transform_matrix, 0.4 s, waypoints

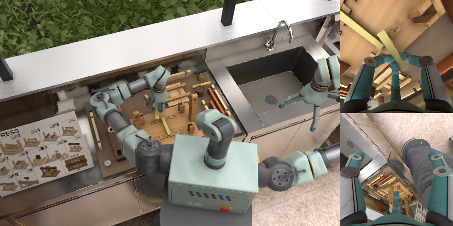R 331 -339 375, 0 0 -100, -77 64 0, 142, tips 0 -82 147, 71 41 147, -71 41 147. L 465 264 94, -2 7 -100, -20 98 7, 13, tips 0 19 147, 9 -8 144, -8 -8 144. Base. Camera -426 81 1352, 57 8 -82, 14 -99 0
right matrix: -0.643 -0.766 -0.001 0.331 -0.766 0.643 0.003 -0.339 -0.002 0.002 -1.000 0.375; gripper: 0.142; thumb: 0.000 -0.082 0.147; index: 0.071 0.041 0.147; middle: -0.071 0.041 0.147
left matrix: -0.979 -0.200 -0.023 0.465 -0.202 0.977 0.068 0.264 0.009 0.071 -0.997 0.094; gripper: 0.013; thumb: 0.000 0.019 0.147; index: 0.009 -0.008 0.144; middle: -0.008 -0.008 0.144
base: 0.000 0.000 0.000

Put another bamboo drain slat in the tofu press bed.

right matrix: -0.644 -0.765 -0.002 0.331 -0.765 0.644 0.006 -0.338 -0.004 0.006 -1.000 0.375
left matrix: -0.885 -0.463 -0.047 0.378 -0.465 0.880 0.094 0.261 -0.002 0.105 -0.994 0.083; gripper: 0.000; thumb: 0.000 0.009 0.143; index: 0.005 -0.002 0.141; middle: -0.006 -0.002 0.141
base: 0.000 0.000 0.001
